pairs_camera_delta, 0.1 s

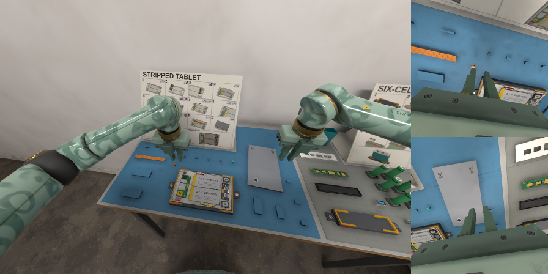R 277 69 471, 0 70 71, 99 10 -10, 18. L -108 77 516, 1 71 71, 99 10 -11, 18. Base. Head 0 45. Camera 1290, 0 -71 -71

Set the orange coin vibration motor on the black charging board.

R: position x=+0 y=+0 z=+0 | L: position x=-15 y=+11 z=+9 rotation rx=-0.2 ry=-0.1 rz=+0.1 | base forward=+0 left=+0 turn_left=+0.0 | head pan=-0.1 tilt=+0.0
